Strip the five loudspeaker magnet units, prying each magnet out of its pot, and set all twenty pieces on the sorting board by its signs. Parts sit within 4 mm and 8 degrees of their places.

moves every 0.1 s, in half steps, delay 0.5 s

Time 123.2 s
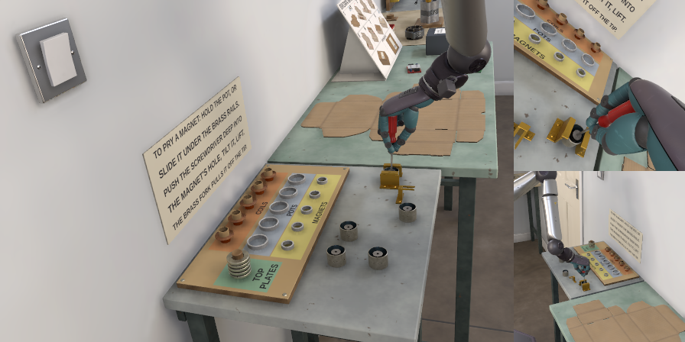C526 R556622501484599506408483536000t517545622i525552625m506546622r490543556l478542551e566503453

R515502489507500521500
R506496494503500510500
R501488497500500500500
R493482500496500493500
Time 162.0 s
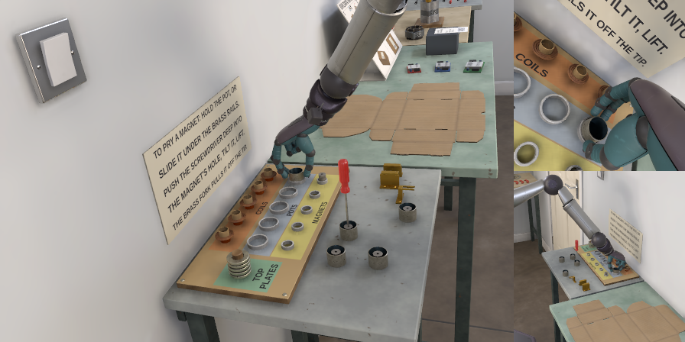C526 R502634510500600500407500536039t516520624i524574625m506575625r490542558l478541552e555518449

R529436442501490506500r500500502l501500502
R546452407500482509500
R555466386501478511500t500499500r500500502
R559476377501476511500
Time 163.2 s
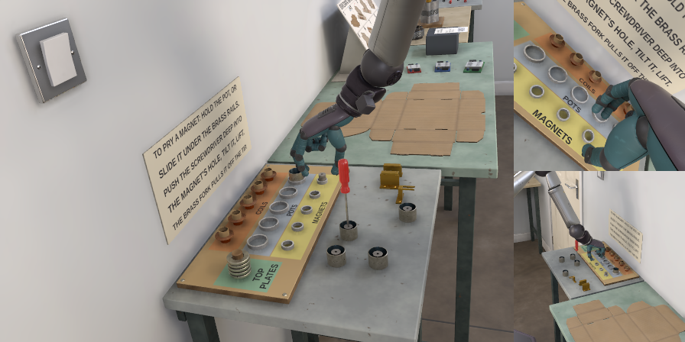C526 R516620478490600501402490515043t515518624i524576626m506577625r490540566l479539560e563494438

R504498495
hold
hold
R503500477499500498500t500501500i499499500
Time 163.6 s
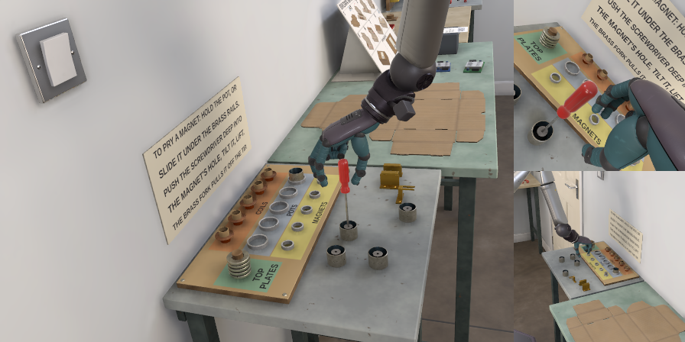C526 R522618465486599501401486506044t515518624i524576626m506577625r490540566l479539560e563490434

R505502456t500505500i500494500m500495500
R506506439497500499500i500494500
R505508437497500499500i500495500m500495500
R504516454t500499500m500500501
R503522473t500506499i499496499m500497499r500501499l500500499
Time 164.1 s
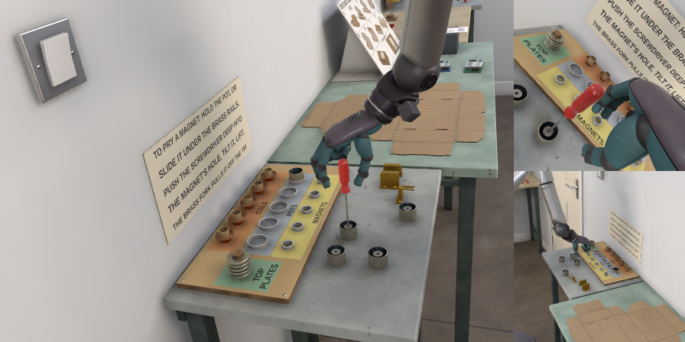C526 R522618464486599501401486506043t515518624i524576626m506577625r490540566l479539560e563490433

Rt500502500i500499500m500498500r500501500l500501500
R503512498t501506499i500496499m500496499r500500499l500500499
Rt500499500i500501500m500499500r500500501l500500501
Rt500504499i500497499m500498499r500500499l500500499
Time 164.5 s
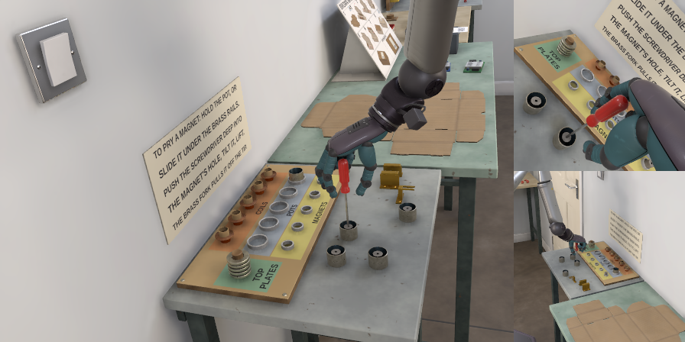C526 R523619456487599500401487506033t515522624i524570626m506571625r490540566l479539560e562489430

Rt500501501i500497501m500496501r500500501l500500501
Rt500502501
Rt500501501i500497501m500496501
Rt500504501i500494500m500494500l501500500
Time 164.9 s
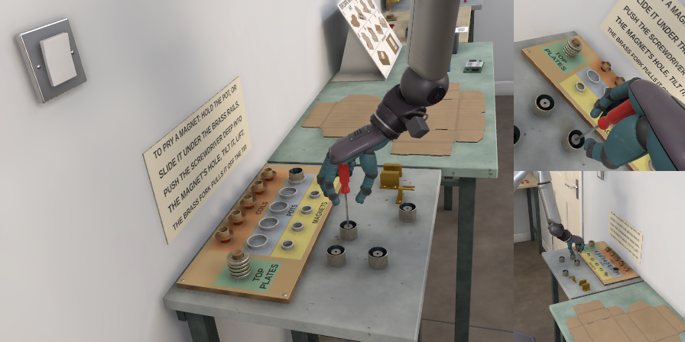C526 R523621453486599499401486506026t515526623i524567625m506569625r490540566l478539559e561491429

Rt500504500i500493499m500494499
Rt500505500i500493500m500494500
Rt500506500i500494500m500495500
Ri500495500m500495500
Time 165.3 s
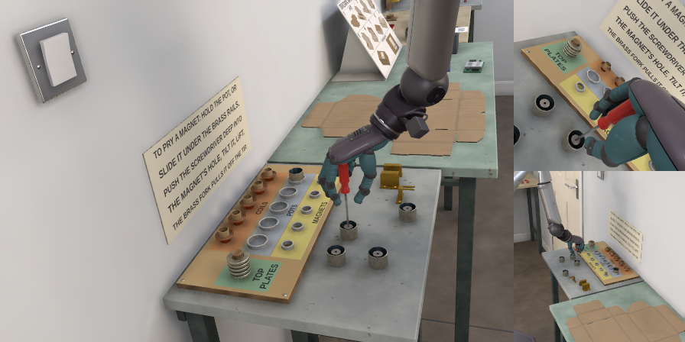C526 R523621454486599499401486506022t515528624i524564626m506565626r490540566l478539560e561491429

Rt500505500i500494500m500494500
Rt500506500m500495500
Rt500506500i500498499m500496500
Rt500506500
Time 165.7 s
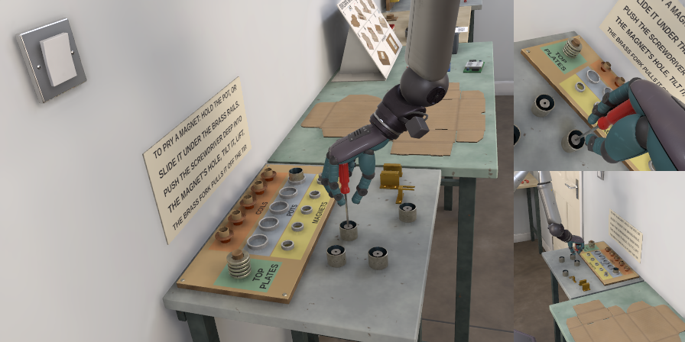C526 R523621454486599499401486506009t515533625i524556626m506558626r490540567l479539560e561491429

R507506500t500508497i497490497m500496498r500500499l500500499
Rt501516493i496485495m499493496r500500497l500500497
Rt503523488i495481492m499490493
Ri495483493m499492495r500500497
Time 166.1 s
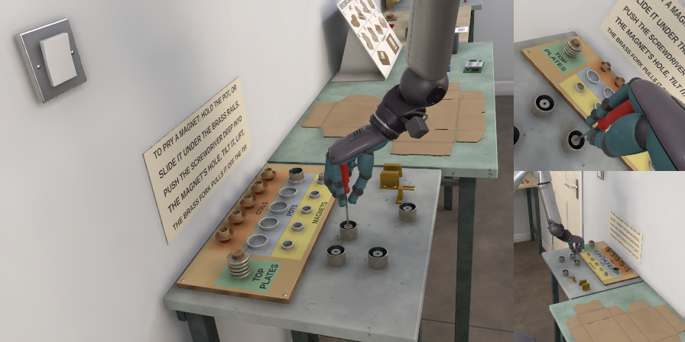C526 R522621453486599499401486506000t515539625i525555627m506552626r490540567l479539560e560491429

Rt502523489r500500497l501501497
Ri493490496m499494498
R504510502t502521491i495486495r500500497
R505518501499500498500i496484493r500500497l500500498
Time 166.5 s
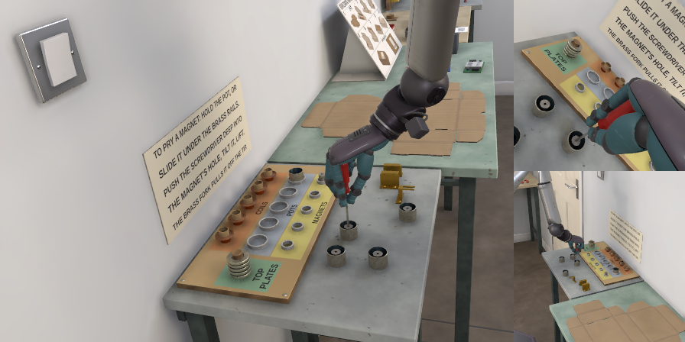C526 R523621453486599499401486506000t516542624i526552626m506547623r490540564l479539558e560491429

R504524500499508498500
R506532499499522498500i494487494r500501497l500500498
R505534497499536498500m500493496l500501498
R505534497500544496500
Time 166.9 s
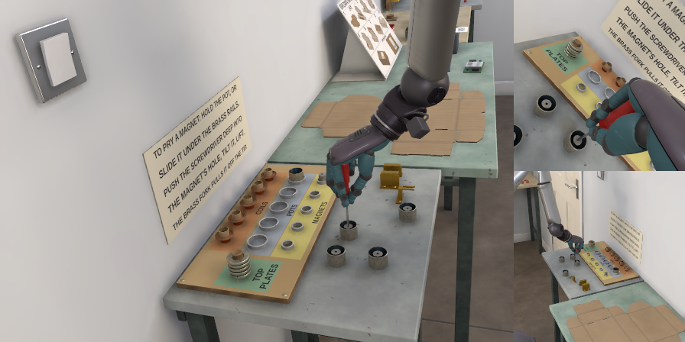C526 R523621453486599499401486506000t516543623i524552626m505547623r490540561l479540555e561491429

R505534497500548496500i498484494r500501499
R507532496499550494500
R509532500492542498500
R515530505481528499500r499501499l500501499
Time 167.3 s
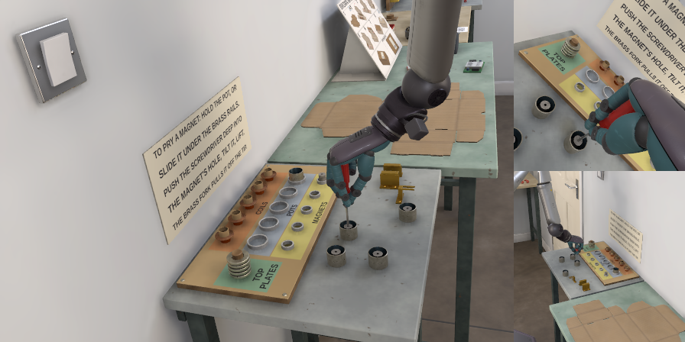C526 R523622453485599500402485515000t515543623i522551626m505547623r490541558l479540552e560491427

R517530509476514502500
R516530507478506501500
R513532499491502496500
R509532488507502489500
